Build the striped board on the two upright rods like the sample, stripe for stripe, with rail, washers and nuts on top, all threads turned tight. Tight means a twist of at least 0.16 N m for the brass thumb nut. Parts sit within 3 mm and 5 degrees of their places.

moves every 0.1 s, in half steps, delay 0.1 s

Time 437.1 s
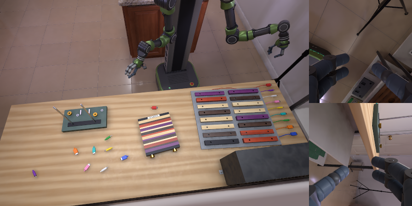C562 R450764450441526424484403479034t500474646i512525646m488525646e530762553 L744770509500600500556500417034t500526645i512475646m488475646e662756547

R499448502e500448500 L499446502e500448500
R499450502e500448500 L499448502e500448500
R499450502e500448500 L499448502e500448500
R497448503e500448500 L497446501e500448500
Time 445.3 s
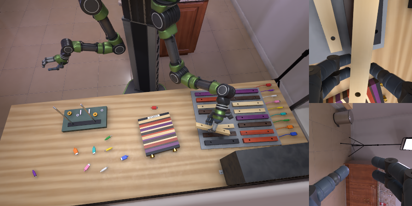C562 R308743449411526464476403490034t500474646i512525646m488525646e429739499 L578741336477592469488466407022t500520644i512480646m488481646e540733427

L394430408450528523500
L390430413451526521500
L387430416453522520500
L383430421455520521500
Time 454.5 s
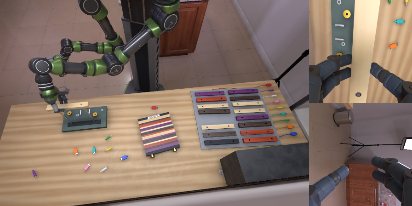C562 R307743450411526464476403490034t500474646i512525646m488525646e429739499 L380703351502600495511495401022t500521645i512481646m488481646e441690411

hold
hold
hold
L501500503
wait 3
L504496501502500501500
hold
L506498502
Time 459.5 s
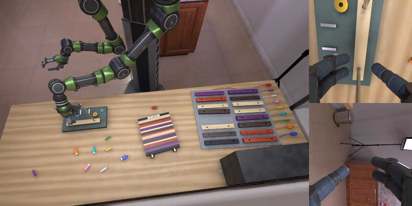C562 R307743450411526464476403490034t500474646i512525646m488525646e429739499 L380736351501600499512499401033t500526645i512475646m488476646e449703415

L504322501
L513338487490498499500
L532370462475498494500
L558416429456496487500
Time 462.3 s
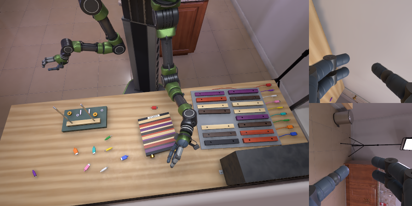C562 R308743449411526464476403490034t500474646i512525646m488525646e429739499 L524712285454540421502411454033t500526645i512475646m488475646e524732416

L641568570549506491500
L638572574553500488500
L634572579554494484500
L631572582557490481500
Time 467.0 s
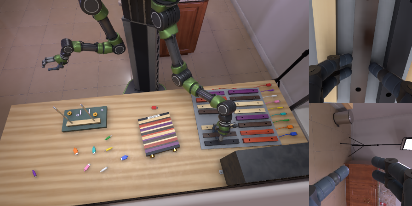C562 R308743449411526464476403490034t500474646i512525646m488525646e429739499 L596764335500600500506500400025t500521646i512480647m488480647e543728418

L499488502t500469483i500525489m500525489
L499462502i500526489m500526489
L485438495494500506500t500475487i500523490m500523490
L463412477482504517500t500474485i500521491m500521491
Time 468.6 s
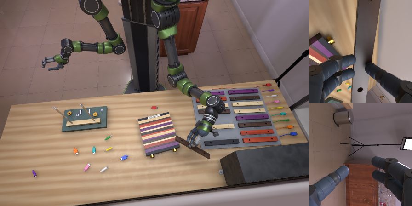C562 R308743449411526464476403490034t500474646i512525646m488525646e429739499 L543722308449571451488438423014t500516644i512485645m488485645e535730417

L363444454461512514500
L361446456462510513500
L361448456463506511500
L361450456461502508500
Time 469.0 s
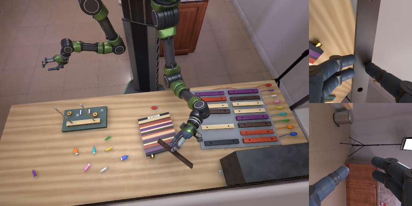C562 R308743449411526464476403490034t500474646i512525646m488525646e429739499 L517711298439552440488419443014t500516644i512484645m488484645e526732416

L358452457464496507500
L358454459465492505500
L355456462467486504500
L354456464467480504500
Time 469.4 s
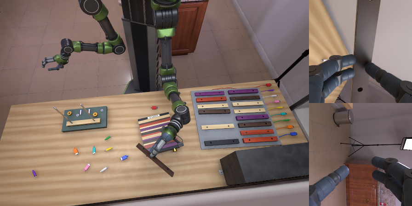C562 R308743449411526464476403490034t500474646i512525646m488525646e429739499 L495704291439538431491409459014t500516644i512484645m488484645e519732415

L350458469472474503500
L348458475475466500500
L346460487480458497500
L344464499489450494500
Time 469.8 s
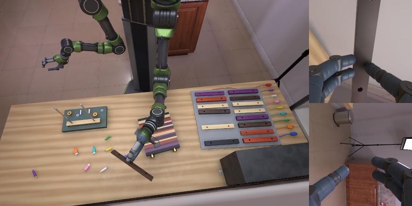C562 R308743449411526464476403490034t500474646i512525646m488525646e429739499 L470696284449524417497403474014t500516644i512484645m488484645e508732414

L355470517497446495500t500472483
L372480535511446493500
L391488548519448494500
L399500563532450494500
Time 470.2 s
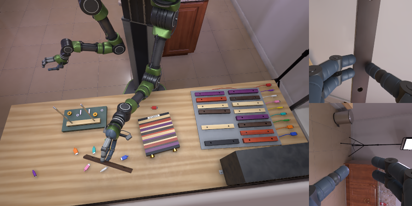C562 R308743449411526464476403490034t500474646i512525646m488525646e429739499 L445691284477522405501403477014t500516644i512484645m488484645e492729413

L398508584546452496500
L399512605558458496500
L402514621566466499500
L411514628570478500500
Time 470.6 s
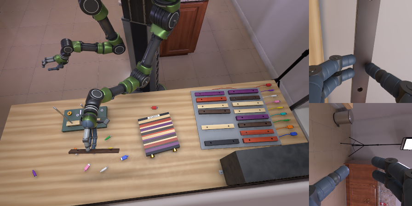C562 R308743449411526464476403490034t500474646i512525646m488525646e429739499 L427692297504544410508410456014t500515644i512484645m488484645e475722413

L416508630571486503500
L421502630570494505500
L423494630568500506500
L426484627564506509500
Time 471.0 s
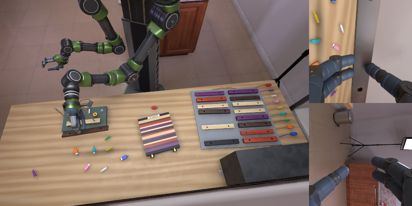C562 R307743450411526464476403490034t500474646i512525646m488525646e429739499 L411695320512576436514435425014t500515644i512484645m488484645e459712413

L432476621560508510500
L440476602547508510500t500471482i500518493m500518493
L452482579534506507500
L469488549520504504500
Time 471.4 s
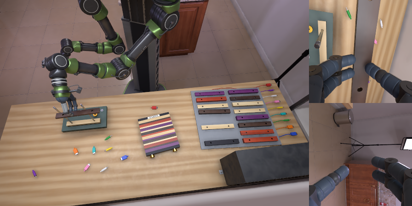C562 R307743450411526464476403490034t500474646i512525646m488525646e429739499 L398693341506594466513465407014t500515643i512484645m488484645e448701413

hold
hold
hold
L504498501
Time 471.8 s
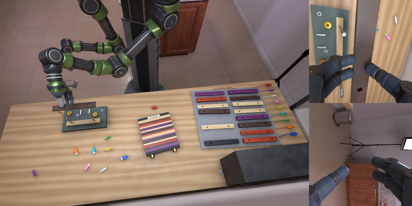C562 R307743450411526464476403490034t500474646i512525646m488525646e429739499 L394692347504596474512474404014t500515643i512484645m488484645e446698414

hold
hold
L506500502
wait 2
L506498502
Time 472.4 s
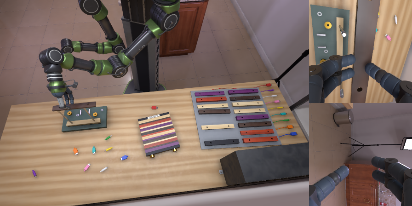C562 R307743450411526464476403490034t500474646i512525646m488525646e429739499 L394692347504596474512474404014t500515643i512484645m488484645e446698414

hold
L504498501
hold
L494500504
L472506514498500499500
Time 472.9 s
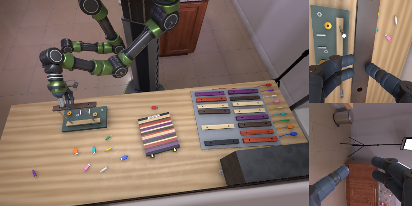C562 R307743450411526464476403490034t500474646i512525646m488525646e429739499 L394692347504596474512474404014t500515643i512484645m488484645e446698414

L451512521494502500500
L435516529492502499500
L435518529492502499500
L452522524
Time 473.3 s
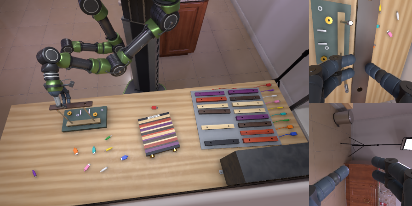C562 R307743449411526464476403490034t500474646i512525646m488525646e429739499 L387694350504596472512471405014t500515643i512484645m488484645e443697417

L472524514
L489526507
L499526502
L502528501
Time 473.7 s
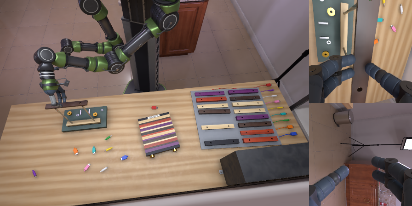C562 R307743450411526464476403490034t500474646i512525646m488525646e429739499 L380698353504595470511469406014t500515643i512484645m488484645e441696420

L503528503
L503528503i500518494m500517494
L503520503
L504512501t500471481
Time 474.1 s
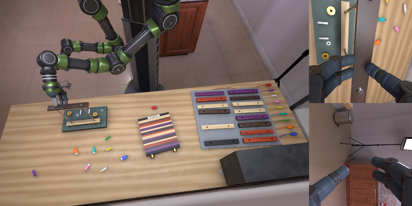C562 R307743449411526464476403490034t500474646i512525646m488525646e429739499 L380703353504595470511469405014t500515643i512484645m488484645e443699420

hold
Li500520492m500519493
hold
hold
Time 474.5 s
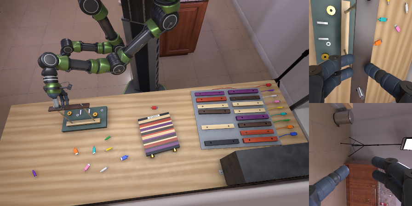C562 R307743449411526464476403490034t500474646i512525646m488525646e429739499 L380705353504595470511469405015t500514643i512482646m488482646e443700421

L503508499506500500500
L504520495510500501500
L504542495510500501500
L503564499
L502578501m500521492
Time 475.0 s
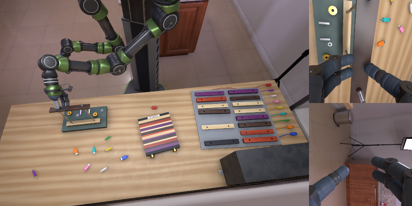C562 R307743450411526464476403490034t500474646i512525646m488525646e429739499 L380708352504596474511473404015t500514643i512482646m488482646e444700419

L502586501
L504590501
L504590501
L504590501
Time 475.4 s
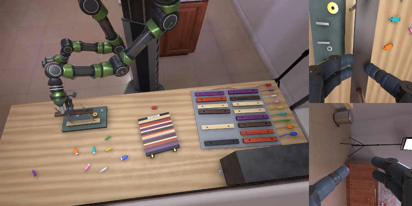C562 R307743450411526464476403490034t500474646i512525646m488525646e429739499 L380723352504597475511474404015t500514643i512482646m488482646e447705421

L502588501
L502590501
L503588499
L504582501
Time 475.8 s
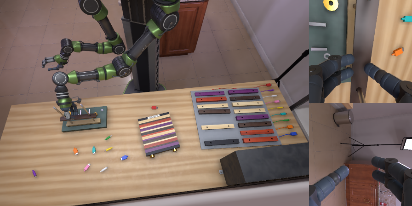C562 R307743450411526464476403490034t500474646i512525646m488525646e429739499 L380738352504597475511474404015t500514643i512482646m488482646e450709423

L504570499
L504554501
L502538501
L502520501
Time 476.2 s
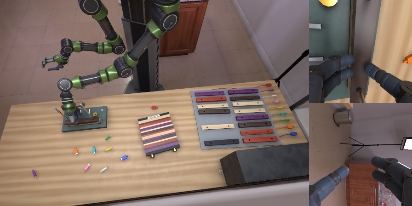C562 R307743450411526464476403490034t500474646i512525646m488525646e429739499 L380753352504597475511474404015t500514643i512482646m488482646e452712424

L502508501
hold
hold
Lt500485493i500511497m500511497
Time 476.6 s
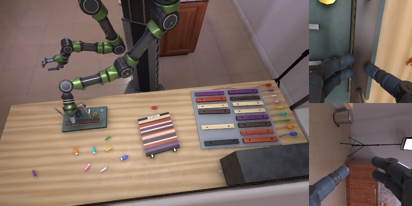C562 R307743450411526464476403490034t500474646i512525646m488525646e429739499 L380754352503597475511474404015t500514643i512482646m488482646e452712424

Lt500499500i500500501m500501500
Lt500501500i500499500m500499500
Lt500503500i500497500m500497500
Lt500504500i500496500m500496500
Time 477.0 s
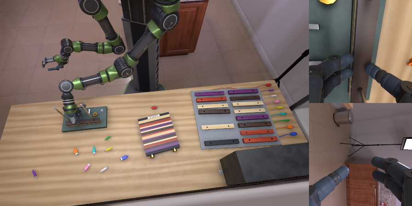C562 R307743450411526464476403490034t500474646i512525646m488525646e429739499 L380754352504597475511474404017t500515643i512481647m488481647e452712424

Lt500507501i500494500m500494500
Lt500510502
Lt500511503
Lt500505502
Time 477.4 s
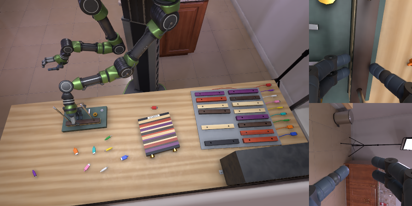C562 R307743449411526464476403490034t500474646i512525646m488525646e429739499 L380755352504597475511474404031t500524644i512476647m488476647e452712424

Lt500501501
L502482501502500501500
L502454501506500500500
L503414499512500502500
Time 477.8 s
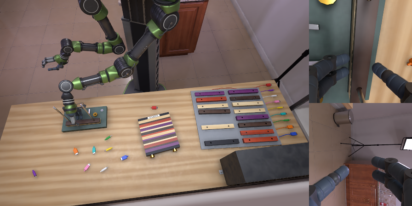C562 R307743450411526464476403490034t500474646i512525646m488525646e429739499 L380753352504597475511475404035t500527646i512475647m488475647e452712424

L504378499516500503500
L504350499520500503500
L502334501522500503500
L502328501522500503500
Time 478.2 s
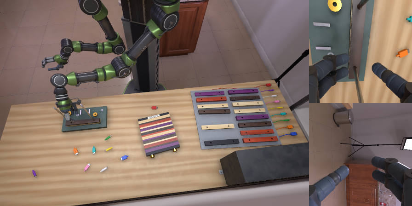C562 R307743449411526464476403490034t500474646i512525646m488525646e429739499 L380729352502599486512486402034t500526646i512475647m488475647e448704418

L504328501522500503500
L513346487508502496500
L527380463480504485500
L549422436451504471500
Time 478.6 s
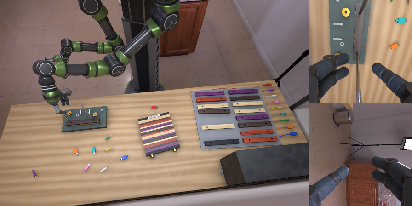C562 R307743449411526464476403490034t500474646i512525646m488525646e429739499 L381705350502600493511493401034t500526646i512475647m488475647e443693413

L572458417427504461500
L594476409413504456500
L610480410406502454500
L626474420404502453500
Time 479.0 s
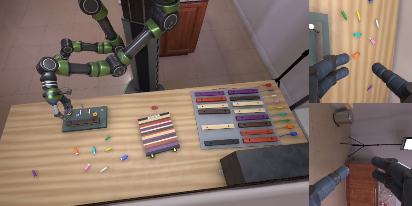C562 R307743450411526464476403490034t500474646i512525646m488525646e429739499 L394696335522586454503452412034t500526646i512475647m488475647e444697415

L640470433405504456500
L652470448409508457500
L663472462415514459500
L668480476426520463500
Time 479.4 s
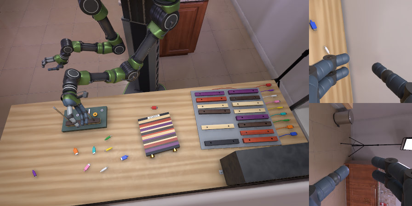C562 R307743449411526464476403490034t500474646i512525646m488525646e429739499 L418690322537542417484415450034t500526646i512475647m488475647e461717421

L672492490437526466500
L673504501454530474500
L674516510469534479500
L669526517486536485500
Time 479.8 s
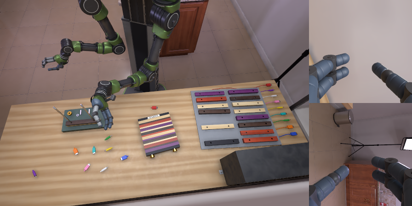C562 R308743449411526464476403490034t500474646i512525646m488525646e429739499 L447688320527504404463408485034t500526646i512475647m488475647e488735432

L663534525501536492500
L656542533513534498500
L653548541523530506500
L647550547532526511500
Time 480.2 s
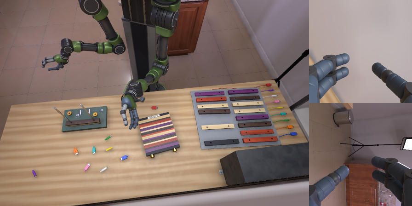C562 R308743450411526464476403490034t500474646i512525646m488525646e429739499 L474694324506504400456410493034t500526646i512475647m488475647e510741450

L636552554537520515500
L629554556543516517500
L630560560548510520500
L634566566554504522500
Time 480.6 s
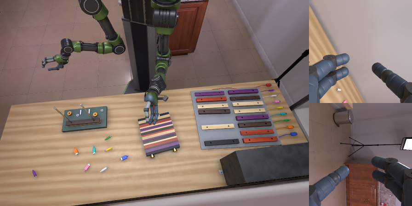C562 R308743450411526464476403490034t500474646i512525646m488525646e429739499 L497703332492526404462410478034t500526646i512475647m488475647e514741467

L635570570556498523500
L636572573558492522500
L634572572557486519500
L634572572558482515500
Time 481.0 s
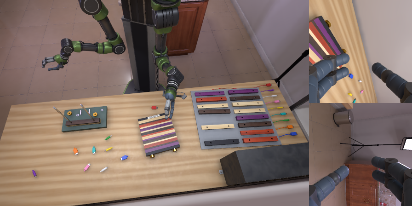C562 R308743450411526464476403490034t500474646i512525646m488525646e429739499 L520716345487554417475417450034t500526646i512475647m488475647e508740472

L634572572556480510500
L635568575554480508500
L634566579553478505500
L633562580552478503500
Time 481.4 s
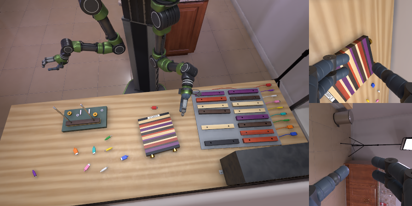C562 R308743449411526464476403490034t500474646i512525646m488525646e429739499 L543729358491577437487437424034t500526646i512475647m488475647e506741466

L631560586552478501500
L630554590551480498500
L627550593551482498500
L626546597550484496500
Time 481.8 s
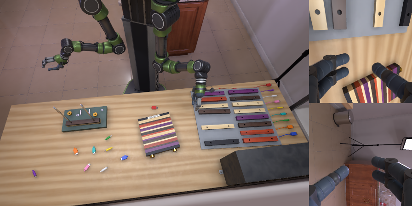C562 R308743449411526464476403490034t500474646i512525646m488525646e429739499 L566739374496592462499462407034t500526646i512475647m488475647e511742458

L621542598550486496500
L613540597548490495500
L590538579539494496500
L563538557528498497500
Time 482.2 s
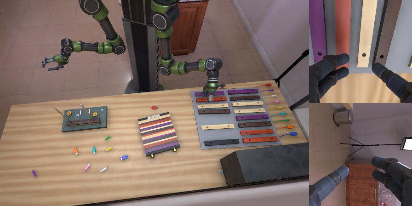C562 R308743449411526464476403490034t500474646i512525646m488525646e429739499 L586747391499599490507490401034t500526646i512475647m488475647e522741451

L536528531516500497500
hold
hold
hold
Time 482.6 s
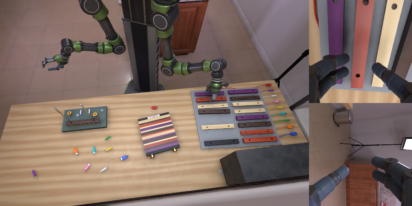C562 R308743449411526464476403490034t500474646i512525646m488525646e429739499 L592752397500600499507499400034t500526646i512475647m488475647e525740450

hold
hold
hold
L498498499
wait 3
L499512502502500501500
